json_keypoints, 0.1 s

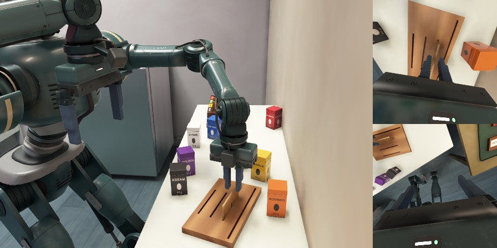R 366 -199 331, 0 0 -100, 0 -100 0, 110. L 541 70 77, 0 0 -100, 100 -2 0, 18. Base. Camera 775 -619 557, -43 82 -39, 89 45 -5
{"right": {"points": [366.0, -198.8, 451.4, 366.0, -133.7, 331.4, 366.0, -263.7, 331.4]}, "left": {"points": [540.8, 70.2, 196.7, 560.0, 69.6, 76.7, 521.7, 70.3, 76.6]}, "base": [0.0, 0.0, 0.000]}

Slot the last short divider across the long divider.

{"right": {"points": [366.1, -198.8, 451.4, 366.1, -133.7, 331.4, 366.0, -263.7, 331.3]}, "left": {"points": [540.7, 70.1, 174.6, 560.0, 69.6, 54.7, 521.7, 70.3, 54.6]}, "base": [0.0, 0.2, 0.000]}
